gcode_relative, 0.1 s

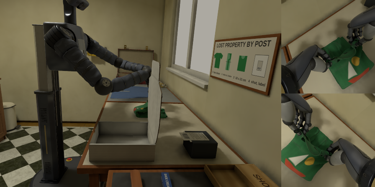R 579 -13 92, -30 7 -95, 93 23 -27, 0, tips 17 43 123, 21 59 126, 4 57 124, -13 52 122, -27 55 109. L 576 124 93, -32 -28 -90, -94 16 29, 0, tips 17 -43 123, 21 -58 126, 4 -58 125, -12 -52 122, -28 -54 109. Base. Camera 495 -1186 442, 0 97 -23, 100 1 5

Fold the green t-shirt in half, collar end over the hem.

T1 G91 G1 X2.7 Y1.0 Z-1.3 A-0.1 B0.4 C-0.5 S0.0
T2 G91 G1 X3.1 Y0.2 Z-1.3 A0.1 B0.9 C0.0 S0.0
